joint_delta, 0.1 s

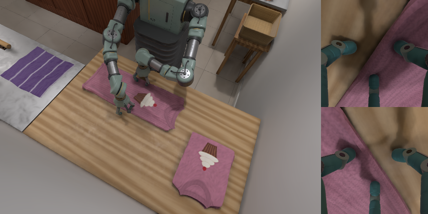R joints 82 -8 -111 38 -104 86 -100, 606 25 18, -1 -1 -100, 50 -87 0, 63, tips 0 -39 147, 32 19 147, -36 22 147. L joints 70 18 -95 118 -147 108 126, 354 26 18, 0 0 -100, 50 87 0, 65, tips 0 40 147, 33 -19 147, -37 -22 146. Torso joints 370. Base. Camera 963 391 1003, -43 -15 -89, -45 89 7

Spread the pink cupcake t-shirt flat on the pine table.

R499504500512497494511491t500505500i495497500m503497500 L498501500491504496493491t500494500i495502500m503503500 B500500500
